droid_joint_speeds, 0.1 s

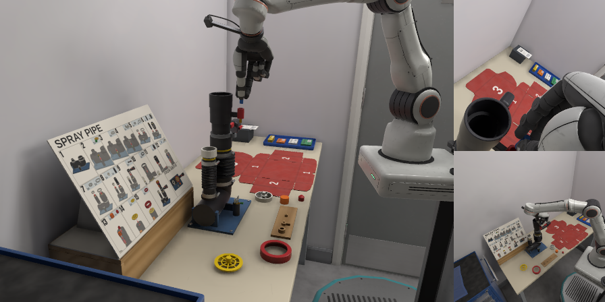R joints -24 20 81 -76 118 84, 610 86 406, 9 -5 -99, -11 -99 4, 0, tips 21 58 176, 34 78 179, 8 75 177, -14 61 80, -31 59 72. Torso joints 568. Base. Camera 526 1194 586, 11 -94 -32, -99 -12 1

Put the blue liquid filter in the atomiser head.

[-0.01, 0.02, -0.01, 0.00, 0.00, 0.01, 1.00, 0.000, 0.000, 0.000, 0.000, 0.000, 0.000, 0.000, 0.000, 0.000, 0.000, 0.000, 0.000, 0.000, 0.000, 0.000, 0.000, 0.000, 0.000, 0.00]
